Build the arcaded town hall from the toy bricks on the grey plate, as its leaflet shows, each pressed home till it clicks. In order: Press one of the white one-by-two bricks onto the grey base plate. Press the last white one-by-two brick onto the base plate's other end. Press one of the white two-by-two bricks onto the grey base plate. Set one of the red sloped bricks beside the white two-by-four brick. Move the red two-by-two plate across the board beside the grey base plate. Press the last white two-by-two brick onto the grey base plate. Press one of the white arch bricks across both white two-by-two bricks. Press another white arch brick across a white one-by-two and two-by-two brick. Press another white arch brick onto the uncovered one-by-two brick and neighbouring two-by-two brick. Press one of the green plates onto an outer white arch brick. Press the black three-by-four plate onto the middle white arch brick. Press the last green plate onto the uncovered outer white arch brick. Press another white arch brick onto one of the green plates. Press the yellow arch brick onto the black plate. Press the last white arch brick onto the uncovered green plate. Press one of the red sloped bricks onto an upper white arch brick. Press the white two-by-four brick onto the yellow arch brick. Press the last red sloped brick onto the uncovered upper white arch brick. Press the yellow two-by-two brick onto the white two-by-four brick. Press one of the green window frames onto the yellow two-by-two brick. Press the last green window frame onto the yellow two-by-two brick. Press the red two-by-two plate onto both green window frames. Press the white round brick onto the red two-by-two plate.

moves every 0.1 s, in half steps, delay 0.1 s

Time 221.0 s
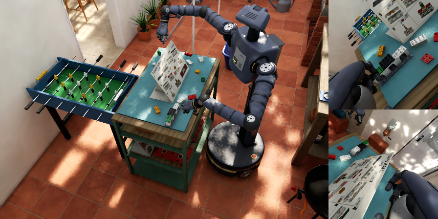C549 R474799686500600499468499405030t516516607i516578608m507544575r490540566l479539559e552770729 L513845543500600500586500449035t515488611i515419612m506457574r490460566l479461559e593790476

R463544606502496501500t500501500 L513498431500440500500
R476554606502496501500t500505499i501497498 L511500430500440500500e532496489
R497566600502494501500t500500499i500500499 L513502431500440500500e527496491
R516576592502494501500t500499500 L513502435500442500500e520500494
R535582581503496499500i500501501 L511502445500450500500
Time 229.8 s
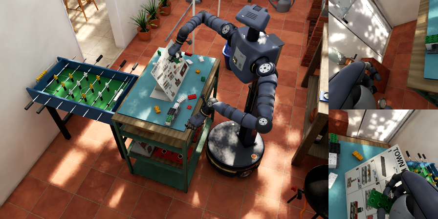C549 R494816642509600498410507457016t516524607i518566609m507545563r490543556l478542551e551779727 L518844514500600500595500531035t515488611i515419612m506457574r490460566l479461559e606790471

R493518379494542504500e400582384
R496522378494540504500e414568375
R495528380494540504500e427560365
R496536383494542504500e445556361
R497544386494542504500e462550362
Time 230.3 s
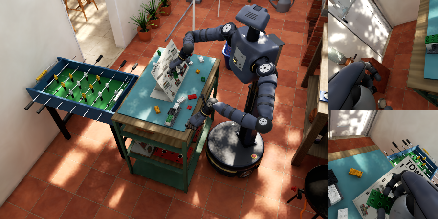C549 R492823609503599490400503495016t516524607i518566609m507545563r490543556l478542551e525801695 L518845514500600500595500531035t515488611i515419612m506457574r490460566l479461559e606790471

R499554391494540504500
R498570402494540504500
R498586420494538504500
R500602449494534504500
R500610476496526503500e531544468
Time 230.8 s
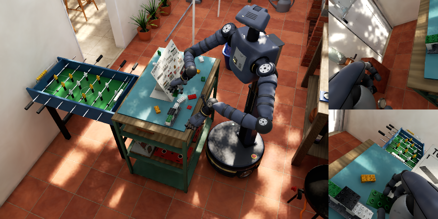C549 R491842582495599485405500532016t516524607i518566609m507545563r490543556l478542551e521814662 L518845514500600500595500531035t515488611i515419612m506457574r490460566l479461559e606790471

R501604494497514501500e526534492
R500586500e522526504
R499562502
R500538500
R502518501
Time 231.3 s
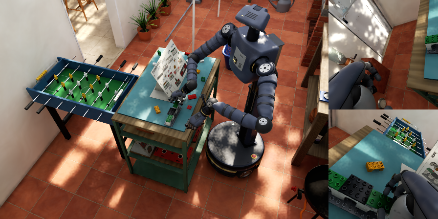C549 R490865581493598484409500541016t516524607i518566609m507545563r490543556l478542551e528823658 L518845514500600500595500531035t515488611i515419612m506457574r490460566l479461559e606790471

hold
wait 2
R500500500
R499502502500502500500
R498504508498508495500
R497508512497510492500
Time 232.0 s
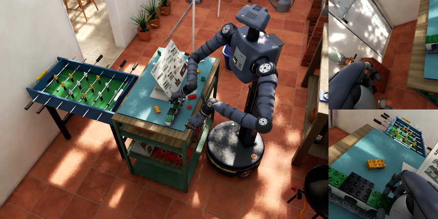C549 R490866581493598484409500541016t516524607i518566609m507545563r490543556l478542551e529824658 L518845514500600500595500531035t515488611i515419612m506457574r490460566l479461559e606790471

R497510507
R499510502
R499506497
R500504496
hold
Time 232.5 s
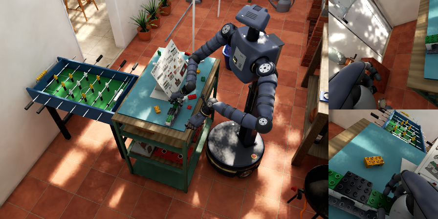C549 R490868582496598483411504545016t516524607i518566609m507545563r490543556l478542551e530825658 L518845514500600500595500531035t515488611i515419612m506457574r490460566l479461559e606790471

R500504500
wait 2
R500502500t500502499i501493497
R500500500t500501500i500499500
R500498500t500499500i500501500
Rt500497500i500503500
Rt500495501i500504500
R500496500t499494500i499508500m500500502r500499501l500499501
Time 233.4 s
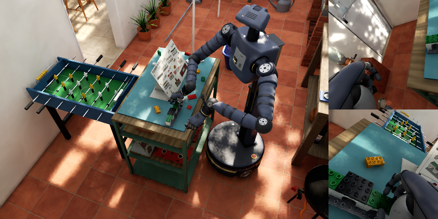C549 R490868582496598483411504545019t516522607i518568609m507545563r490543556l478542551e530825658 L518845514500600500595500531035t515488611i515419612m506457574r490460566l479461559e606790471

R500484500t500497499i499507499m500499506r500500503l500500503
R503472499502500501500i499505499m500500506r500499504l500499504
R514478493510500498500m500500506r500499503l501498506
R524492487518500495500m500500505r500497504
R530500483522500495500m500499504r500498504l500499502
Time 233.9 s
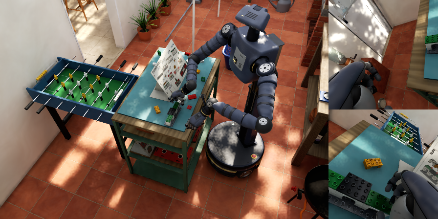C549 R492864581497599488411503545027t516518606i517575608m507544570r490542560l478540556e529824656 L518845514500600500595500531035t515488611i515419612m506457574r490460566l479461559e606790471

R528502482520500494500m500499503l500500502e496492454
R519514489513500495500r500500502
R505526498r500500502
R501528503r500500502
R500524504l501499501
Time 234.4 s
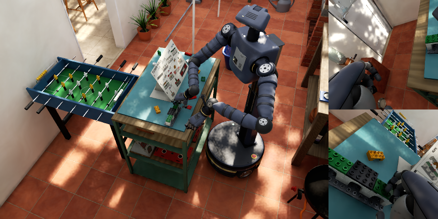C549 R497868579500600500411500545026t516518606i517575607m507543574r490540565l478540559e529824647 L518845514500600500595500531035t515488611i515419612m506457574r490460566l479461559e606790471

R501528503
R501534503
R501538503
R502544505i499502505
R502544505
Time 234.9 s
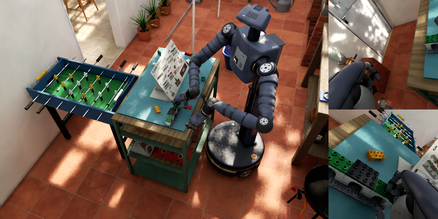C549 R496870579496600500411497546025t516518606i517574603m507543574r490540566l479539560e530825647 L519844514499600500595501531035t515488611i515419612m506457574r490460566l479461559e606790471

Ri498503507
Ri498503508
Ri498504509
R502538505i498504509
R501518503i498505509
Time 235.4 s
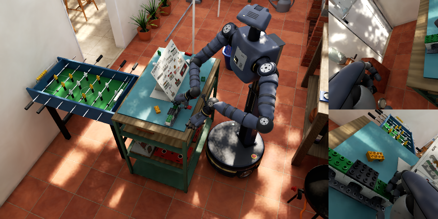C549 R496869579494600500411495545025t516518606i517574605m507543574r490540566l479539560e530825647 L519844514499600500595501531035t515488611i515419612m506457574r490460566l479461559e606790471

R500494500e492492503
R500480500
R499466502
R501442503i500501500
R502422501i501498496e462450500
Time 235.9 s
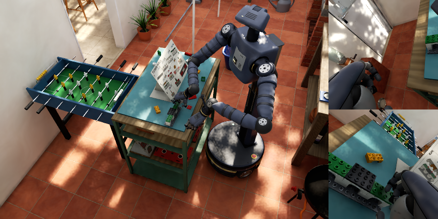C549 R496863579500600500411500545028t516518606i515578613m507543574r490540566l479539560e528823647 L518845514500600500595500531035t515488611i515419612m506457574r490460566l479461559e606790471

R501420498i501497495e435408502
R498430499i501498496e435396502
R499470502e459426503
R500512500e481464502
R502522501e495488502
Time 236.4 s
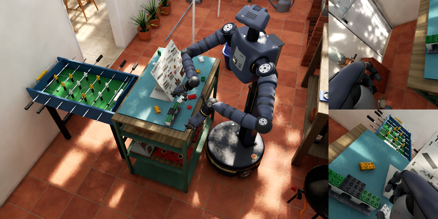C549 R497849579500600500411500545026t516518606i516575608m507543574r490540566l479539560e515804648 L518845514500600500595500531035t515488611i515419612m506457574r490460566l479461559e606790471

hold
R499502502
hold
hold
hold
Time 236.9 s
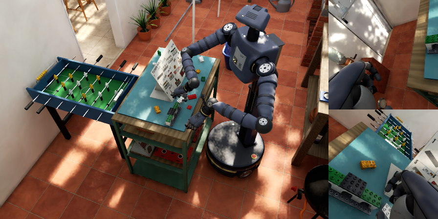C549 R497851579500600500411500545026t516518606i516575608m507543574r490540566l479539560e515802648 L518845514500600500595500531035t515488611i515419612m506457574r490460566l479461559e606790471

B500500497
B500500484
B500500466
L498500504 B500500451
R497502505 L497500507 B500500446
B500500451
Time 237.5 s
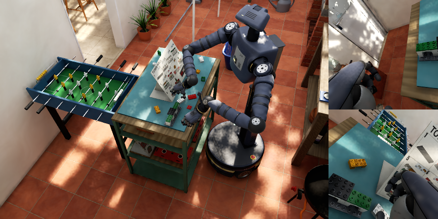C549 R495851590500600500415500553026t516518606i516575608m507543574r490540566l479539560e519802657 L511845523499600500597501523035t515488611i515419612m506457574r490460566l479461559e594790473

B500500466
L503500495 B500500486
R503498493 L504500491
hold
hold
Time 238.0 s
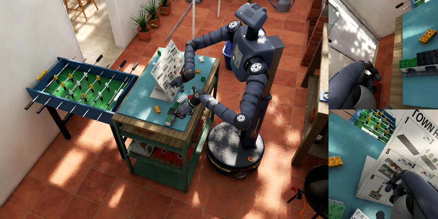C549 R494851604500600500421500562026t516518606i516575608m507543574r490540566l479539560e525802668 L502845537500600500599500512035t515488611i515419612m506457574r490460566l479461559e580790477

hold
hold
hold
hold
hold
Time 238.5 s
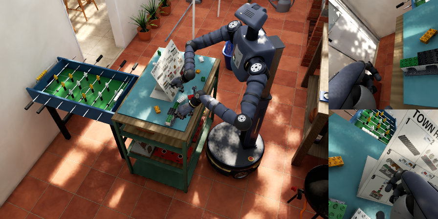C549 R494851604500600500421500562026t516518606i516575608m507543574r490540566l479539560e525802668 L502845536500600500599500513035t515488611i515419612m506457574r490460566l479461559e580790477

hold
hold
Rt501499503i500503505m499500504
Rt502492512i501513514m499502520
Rt500481517i503523516m498522542
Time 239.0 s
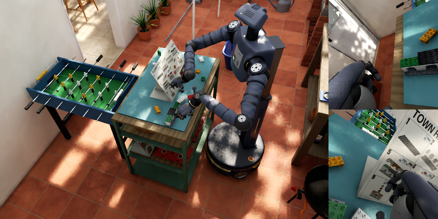C549 R494851604500600500421500562027t516518607i516576609m506543575r490540566l479539560e525802668 L502845536500600500599500513035t515488611i515419612m506457574r490460566l479461559e580790477

Rt497474513i505524510m500555545
Rt498478505i505513504m501554530
Rt500489500i505503501m502542509
Rt500495499i503502500m501519500
Ri502503499
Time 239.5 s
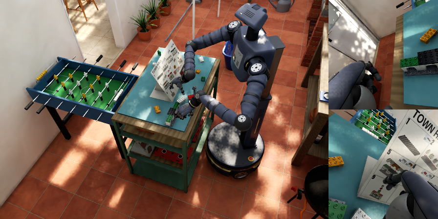C549 R494851604500600500421500562096t515490624i522603625m506598626r490540566l479539560e525802668 L502845536500600500599500513035t515488611i515419612m506457574r490460566l479461559e580790477

hold
Rt500506501i500497501m500497500 L500498500
R504492511500502500500t500512501i500487501m500488500e496488509 L500486500
R508482521500504500500t500508501i500487501m500488500e491472520 L500470500
R515478547500508500500t500506500m500495500e489458541 L502448501
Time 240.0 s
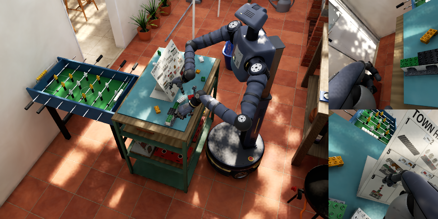C549 R494850605500600500422500562093t515494624i524600626m506602625r490540566l479539560e524801669 L502843536500600500599500513035t515488611i515419612m506457574r490460566l479461559e580790477

R527482573500512500500t500504500m500496500e490446562 L501430503
R536486597500516500500t500507501l500500499e496434582 L499434502
R542490611500518500500t500502500m500498500l500501500e504426588 L499450502
R546494617501520498500m500499500l500501500e519444591 L502472501
R546498617501520498500m500499500l500500501e536474597
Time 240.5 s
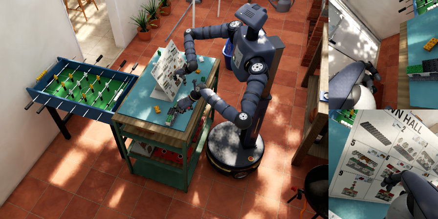C549 R502846626499600500430500571075t515503625i524592626m506593625r490540566l479539559e523786687 L502828536499600500599501513035t515488611i515419612m506457574r490460566l479461559e579784476

R549500616501520498500e549490601 L501498498
R549502616501520498500e559492599
R550504614501520498500e569492597
R552506614500518500500l500500499e581492594
R552508614502518501500e590488590
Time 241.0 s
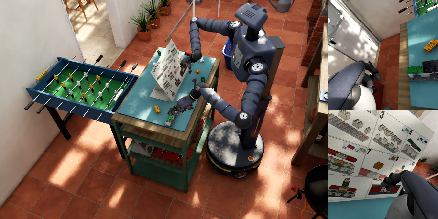C549 R515846657500600499445500583076t515501624i524592626m506592625r490540566l479539560e538781714 L502827536500600500599500513035t515488611i515419612m506457574r490460566l479461559e579784476

R555510613503520499500e597480584
R556514611501520498500 L500500500
R557516609500520500500
R557520609500520500500
R558524607500520500500
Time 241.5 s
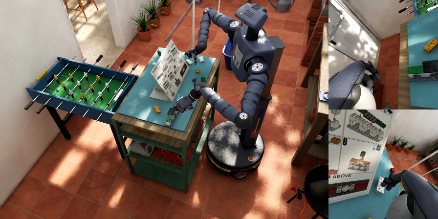C549 R530849688500600499461500592076t515501624i524592626m506592625r490540566l478539559e567776736 L502827536500600500599500513035t515488611i515419612m506457574r490460566l479461559e579784476

R560532602503518499500
R560540597503518499500
R553550583500518500500
R543558563500516500500
R527554537500512500500
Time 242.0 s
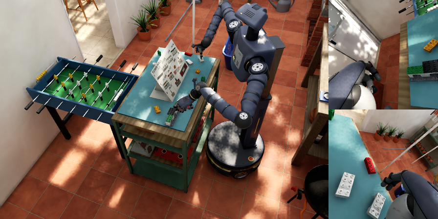C549 R546860715500600500477500597076t515501624i524592626m506592625r490540566l478539559e594768743 L503827536500600500599500513035t515488611i515419612m506457574r490460566l479461559e579784476

R510544516500508500500
R503526504
R500510500
hold
hold
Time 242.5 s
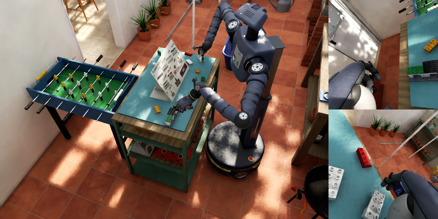C549 R550869720500600500484500599076t515501624i524592626m506592625r490540566l478539559e592769743 L502827536500600500599500513035t515488611i515419612m506457574r490460566l479461559e579784476

R501512498
R499526497
R499526497
R500520500
hold
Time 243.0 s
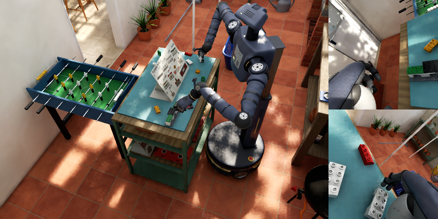C549 R550873720500600500484500599076t515501624i524592626m506592625r490540566l478539559e589771743 L502827536500600500599500513035t515488611i515419612m506457574r490460566l479461559e579784476

hold
hold
hold
Rt500505500i500496500m500496500
Rt500512500i500489500m500488500
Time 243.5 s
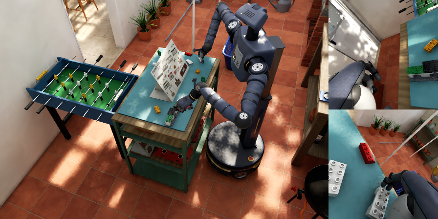C549 R550875720500600500484500599076t515502624i524592626m506592625r490540566l478539559e588772743 L502827536500600500599500513035t515488611i515419612m506457574r490460566l479461559e579784476

Rt500512500i500489500m500488500
Rt500511500i500489500m500488500
Rt500506500i500499500m500499500
Rt501519498i499494499m500494498r500501498l501500498
Rt502532495i499489499m500488497r500500497
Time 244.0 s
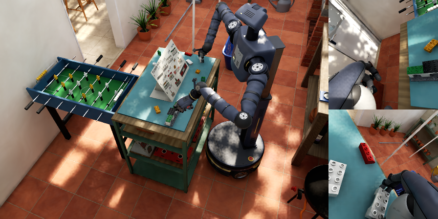C549 R550875720500600500484500599060t515508625i524583626m506583626r490540566l478539559e588772743 L502827536500600500599500513035t515488611i515419612m506457574r490460566l479461559e579784476

Rt502533494i499485499m500485497r500500497l501500497
R500498500t502535493i499482498m500482496r500500497
R500484500500498500500i498481498m499481496r500500497l501500497
R496468494500494500500r500500497
R487456472500482500500i498482498m499482496r500500497l500500498
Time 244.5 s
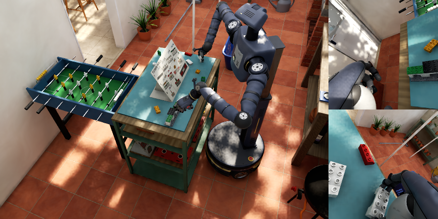C549 R550872720500600500482500598058t515511625i524583626m506583625r490540561l479539555e589771743 L502827536500600500599500513035t515488611i515419612m506457574r490460566l479461559e579784476

R477450442500468500500r500500497l500500498
R463456414500458500500
R454464396500454500500
R451472388500452500500t502535492r499501498l500501499
R450476387500450500500e411532473
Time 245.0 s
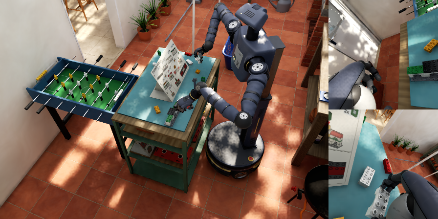C549 R541861699500600500450500587058t515511625i523583626m506583625r491540558l479539553e585773742 L502827536500600500599500513035t515488611i515419612m506457574r490460566l479461559e579784476

R450480386500450500500e402528464
R450482386499450502500r500502499l500501499e404528454
R453484385500450500500e408524452
R452486386500450500500e412516447
R450488386497452501500e417510441
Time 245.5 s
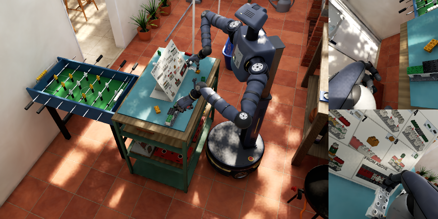C549 R527856668500600501415500553058t515511625i523583626m506583625r490542556l478541551e559781732 L502827536500600500599500513035t515488611i515419612m506457574r490460566l479461559e579784476

R452490386497452501500e425508438
R452490386500450500500e430504433
R450490386500450500500e435498431
R451490384498450499500e442492435
R452492386497452501500e449490431
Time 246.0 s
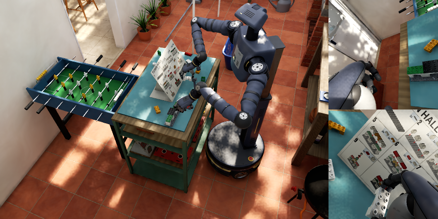C549 R513853636500600501400500509058t515511625i523583626m506583625r490542556l478541551e538783714 L502827536500600500599500513035t515488611i515419612m506457574r490460566l479461559e579784476

R452492386499452502500e452488433
R450494386499450502500e458488431
R450496386498450499500e463488429
R450496386498452499500e467488429
R450496387497452501500e471486422
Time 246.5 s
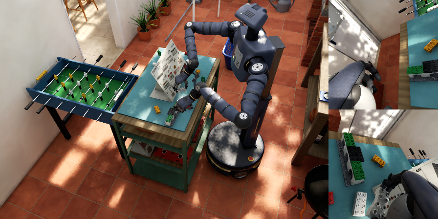C549 R500851604501600501407501462058t515511625i523583626m506583625r490542556l478541551e524779693 L502827536500600500599500513035t515488611i515419612m506457574r490460566l479461559e579784476

R450500387497450501500
R450500387499450502500
R451502388500452500500
R452506391498454499500
R452506395497456501500
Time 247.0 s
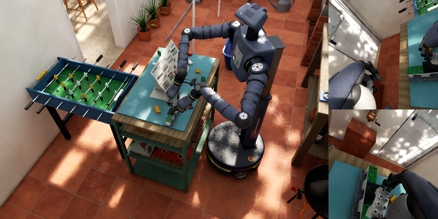C549 R487851573501600501435501424058t515511625i523583626m506583625r490542556l478541551e518776668 L502827536500600500599500513035t515488611i515419612m506457574r490460566l479461559e579784476

R457514409497460501500
R465524426497464501500
R477534456497478501500
R491542487
R498532504
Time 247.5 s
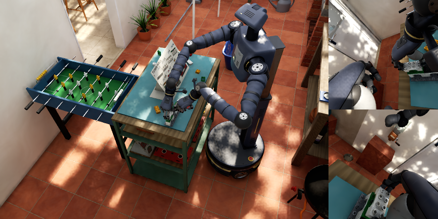C549 R478857552500600500460500408058t515511625i523583626m506583625r490542556l478541551e521785644 L502827536500600500599500513035t515488611i515419612m506457574r490460566l479461559e579784476

hold
hold
hold
R498502499500498500500
R496504498501498498500e505516494
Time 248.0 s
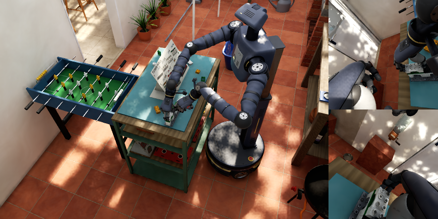C549 R478860553500600500460500408058t515511625i523583626m506583625r490542556l478541551e521788643 L502827536500600500599500513035t515488611i515419612m506457574r490460566l479461559e579784476

R499504497e505516494
R500504500e504514500
R499504502e503514499
R499506502e504514500
hold
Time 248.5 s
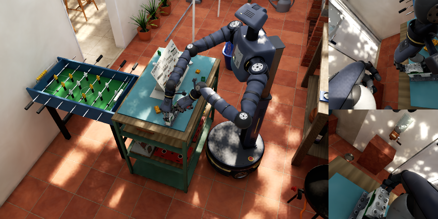C549 R477861553501600500461500408058t515511625i523583626m506583625r490542556l478541551e523792642 L502827536500600500599500513035t515488611i515419612m506457574r490460566l479461559e579784476

R500504500
hold
hold
R499512502
R498520504
R498524504
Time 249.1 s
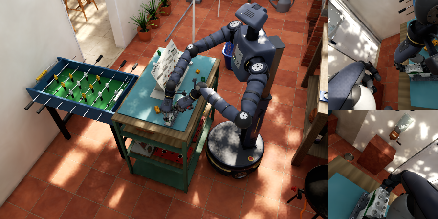C549 R477861553501600500461500408058t515511624i523583626m506583625r490542556l478541551e523793642 L503827536499600500599501513035t515488611i515419612m506457574r490460566l479461559e579784476

R497528505500500500500
hold
R497526505
R497526505
hold
R497524505501500498500t501527496i499487499m500487498l500501500
R498512504t500509500i500496500m500495500l500501500
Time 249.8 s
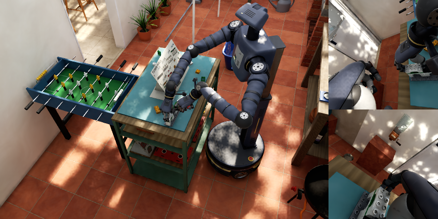C549 R477862553500600499461499408058t515510624i523583625m506583625r490542556l478541551e524794642 L503827536499600500599501513035t515488611i515419612m506457574r490460566l479461559e579784476

R499502502t500499500i500501500m500501500l500499500
R500500500t500498500i500502500m500502500l500499500
Rt500497500i500503500m500503500
Rt500497500i500504500m500504500
R502496501t500491500i500508500m500509500r500500503l500500503
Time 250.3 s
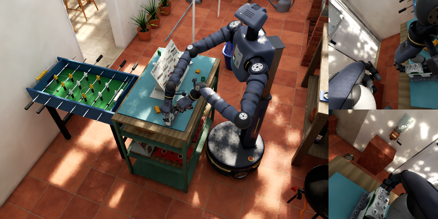C549 R477862553501600499461500408063t515507624i523585626m506585625r490542556l478541551e523794642 L502827536500600500599500513035t515488611i515419612m506457574r490460566l479461559e579784476

R500488500t500494500i500505500m500506500r500499504l501499503
R497478501i500503500r500498507l501499506
R500466500
R500458500t500501500r500500504l501499504
R500462500r500500502
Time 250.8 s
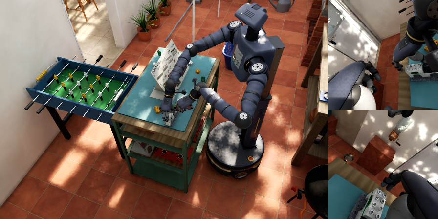C549 R477858553501600499461500408077t515501624i524592626m506592625r490540563l478540557e522791644 L502827536500600500599500513035t515488611i515419612m506457574r490460566l479461559e579784476

R502472501r500500502l500500502
R502486501
Rr500500501l500500501
hold
R500500500
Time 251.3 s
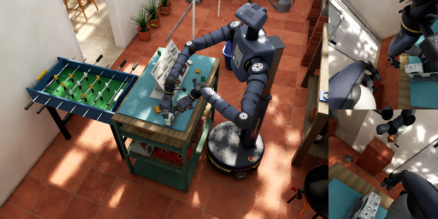C549 R477851553501600499461500408076t515501624i524592626m506592625r490540566l478539559e521788645 L502827536500600500599500513035t515488611i515419612m506457574r490460566l479461559e579784476

R500498500t500504500i500497500m500496500 L503500499
R495488506500506500500t500505500i500491500m500495500e495484506 L509498491
R488478516500514500500t500505500i500496500m500495500 L517496477
R475480534500526500500t500505500i500496500m500495500 L527494462
R460490556500536500500t500505500i500497500m500495500 L537492451
